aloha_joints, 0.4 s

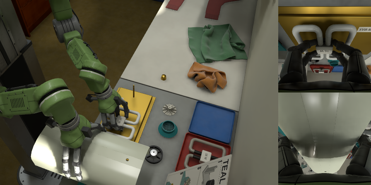R joints 1 -53 63 111 55 -140 -37, 345 -202 951, 21 0 -98, 0 100 0, 126, tips 18 -85 139, 18 84 139, -18 82 141, -18 -83 140. L joints -44 -36 46 93 133 108 97, 359 7 833, 33 -1 -95, 1 100 -1, 35, tips 19 25 145, 18 -25 144, -18 -27 146, -18 28 146. Torso joints 745. Base. Camera 612 -515 1704, -20 60 -77, 94 34 2
[-0.761, -0.631, 0.808, 1.627, 2.323, 1.882, 1.694, 0.27, 0.019, 0.025, 0.145, 0.018, -0.025, 0.144, -0.018, -0.027, 0.146, -0.018, 0.028, 0.146, 0.021, -0.920, 1.102, 1.933, 0.952, -2.448, -0.642, 1.00, 0.018, -0.085, 0.139, 0.018, 0.084, 0.139, -0.018, 0.082, 0.141, -0.018, -0.083, 0.140, 0.745, 0.000, 0.000, 0.000]

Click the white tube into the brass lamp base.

[-0.765, -0.632, 0.810, 1.627, 2.317, 1.885, 1.695, 0.32, 0.019, 0.028, 0.145, 0.018, -0.028, 0.145, -0.018, -0.029, 0.146, -0.018, 0.030, 0.146, 0.020, -0.921, 1.101, 1.936, 0.950, -2.446, -0.643, 1.00, 0.018, -0.059, 0.147, 0.018, 0.042, 0.149, -0.018, 0.011, 0.146, -0.018, -0.007, 0.143, 0.745, 0.000, 0.000, 0.000]
